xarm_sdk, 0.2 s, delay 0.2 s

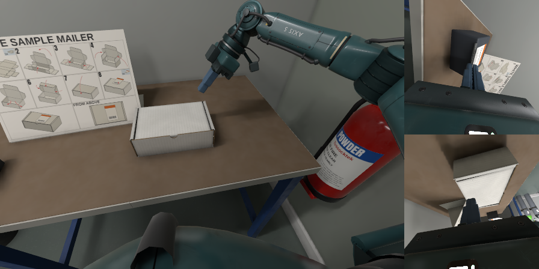R 565 -111 945, 2 57 -82, -100 2 -1, 0. L 361 523 890, 89 6 -45, 44 7 89, 1. Base. Head -11 45. Camera 109 -17 1207, 70 -14 -70, -20 -98 0
right.set_servo_cartesian([565.1, -110.7, 945.5, -179.4, 35.0, -90.9])
right.set_gripper_position(0)
left.set_servo_cartesian([360.8, 523.4, 889.7, 116.7, 2.1, 94.6])
left.set_gripper_position(10)
base.move(0.0, 0.0, 0.0)
head.move(-11.4, 44.7)

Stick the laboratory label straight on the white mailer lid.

right.set_servo_cartesian([565.4, -110.4, 945.3, -179.5, 34.9, -90.9])
left.set_servo_cartesian([361.6, 522.7, 910.8, 117.6, 2.3, 94.6])
left.set_gripper_position(1)
base.move(0.2, 0.0, 0.0)
